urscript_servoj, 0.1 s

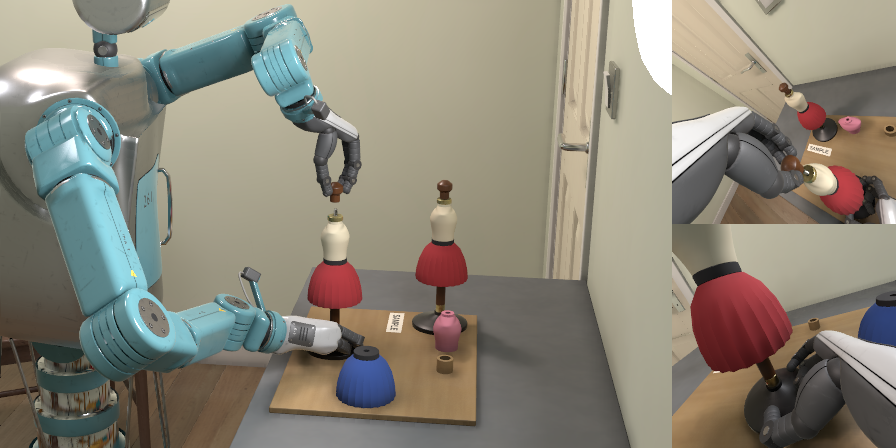R joints 38 48 -80 118 -32 -42 154, 448 -68 806, 30 81 -50, 94 -34 1, 35, tips 15 12 111, 15 81 112, 6 44 74. L joints 121 -12 -93 81 87 -113 133, 449 -63 1067, 0 0 -100, -69 -72 0, 18, tips 16 -29 124, 24 -61 125, 6 -62 125. Torso joints 266. Base. Camera 453 -1709 1504, 0 96 -29, 100 0 1
servoj([0.6661, 0.8399, -1.3888, 2.0548, -0.5517, -0.7319, 2.6800]) # right
rq_move(162) # right
set_thumb([0.015, 0.012, 0.111]) # right
set_index([0.015, 0.081, 0.112]) # right
set_middle([0.006, 0.044, 0.074]) # right
servoj([2.1174, -0.2058, -1.6317, 1.4128, 1.5159, -1.9672, 2.3261]) # left
rq_move(208) # left
set_thumb([0.016, -0.029, 0.124]) # left
set_index([0.024, -0.061, 0.125]) # left
set_middle([0.006, -0.062, 0.125]) # left
set_torso([0.266])
set_base([0.000, 0.000, 0.0000])

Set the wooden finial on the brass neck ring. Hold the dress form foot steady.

servoj([0.6663, 0.8413, -1.3911, 2.0550, -0.5463, -0.7317, 2.6787]) # right
set_thumb([0.014, 0.013, 0.111]) # right
set_index([0.014, 0.081, 0.113]) # right
servoj([2.1202, -0.2047, -1.6457, 1.4225, 1.5220, -1.9503, 2.3337]) # left
rq_move(247) # left
set_thumb([0.017, -0.044, 0.120]) # left
set_index([0.023, -0.053, 0.123]) # left
set_middle([0.006, -0.054, 0.122]) # left
set_torso([0.265])
set_base([0.000, 0.000, -0.0001])
